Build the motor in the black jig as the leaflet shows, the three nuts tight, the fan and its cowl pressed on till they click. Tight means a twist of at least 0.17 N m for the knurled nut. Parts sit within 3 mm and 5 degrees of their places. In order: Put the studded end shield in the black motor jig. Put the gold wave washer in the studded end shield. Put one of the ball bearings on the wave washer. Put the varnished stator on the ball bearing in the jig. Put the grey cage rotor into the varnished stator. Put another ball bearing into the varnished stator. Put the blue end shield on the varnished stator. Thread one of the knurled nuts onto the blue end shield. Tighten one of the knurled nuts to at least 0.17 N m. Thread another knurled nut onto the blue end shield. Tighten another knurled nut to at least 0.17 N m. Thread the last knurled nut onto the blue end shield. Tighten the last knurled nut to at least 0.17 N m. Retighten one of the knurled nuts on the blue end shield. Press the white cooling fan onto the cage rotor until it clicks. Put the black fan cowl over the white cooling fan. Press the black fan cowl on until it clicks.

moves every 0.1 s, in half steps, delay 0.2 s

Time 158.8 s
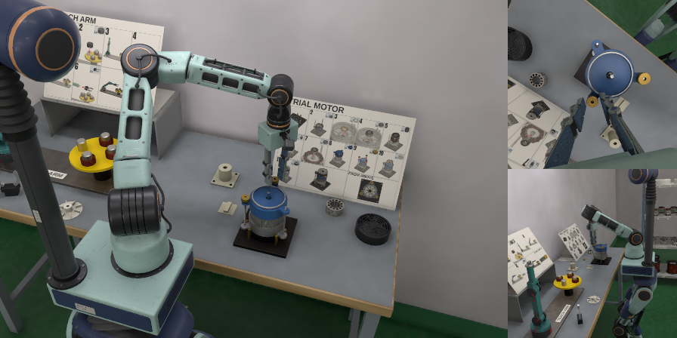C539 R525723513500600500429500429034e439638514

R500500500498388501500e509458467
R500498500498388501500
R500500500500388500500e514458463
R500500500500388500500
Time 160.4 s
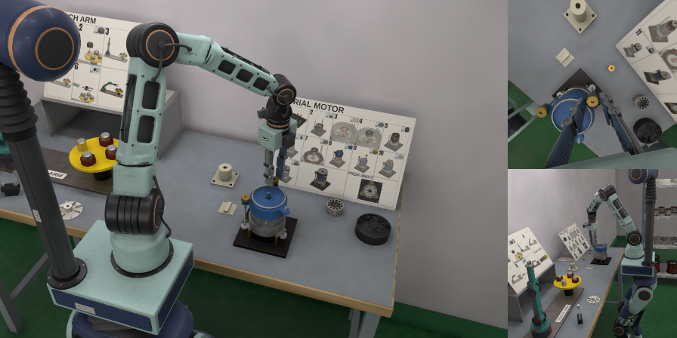C539 R525723513500600500554500584034e455610482

R498500501500414500500
R500500500500458500500
R500500500500490500500
hold
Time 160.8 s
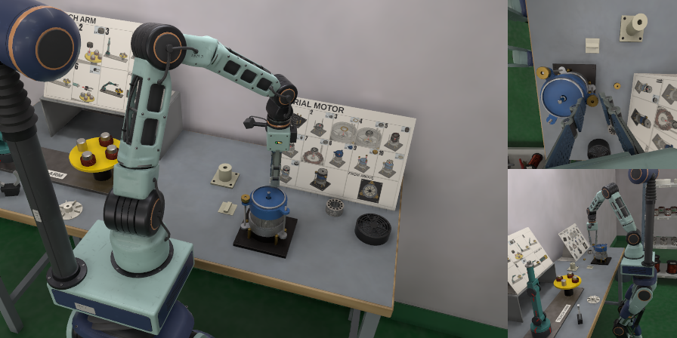C539 R525722513500600500497500600034e458608478

hold
R500500500500500500480
hold
hold
hold
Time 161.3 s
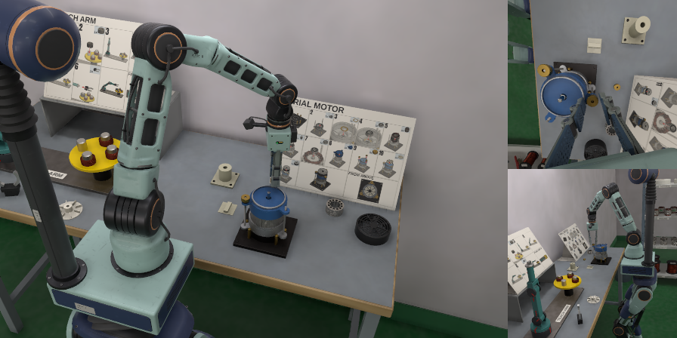C539 R525722513500600500496500600027e458608478

hold
hold
R499500498500526500500
R499500498500570500500e485508518
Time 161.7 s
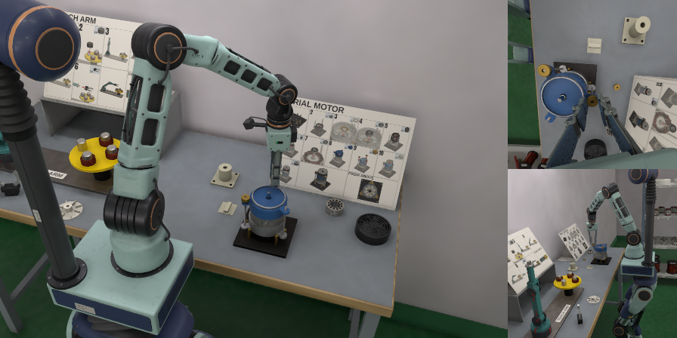C539 R525723513500600500496500600024e458608478

R499500498500600500500
R499500498500610500500
R499500498500614500500e479512531
R499500498500612500500
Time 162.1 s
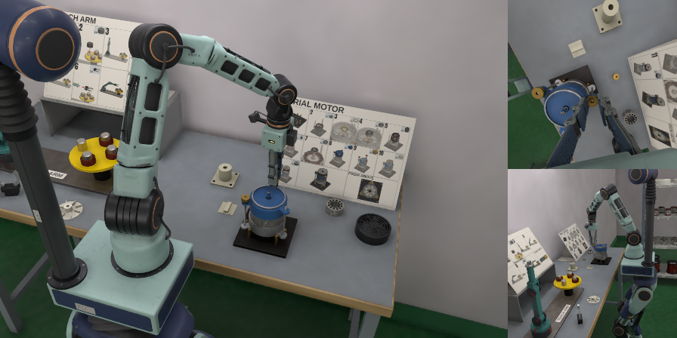C539 R525723513500600500558500582024e455610482

R499500498500612500500e477518536
R499500498500610500500
R499500498500612500500e476524540
R499500498500614500500
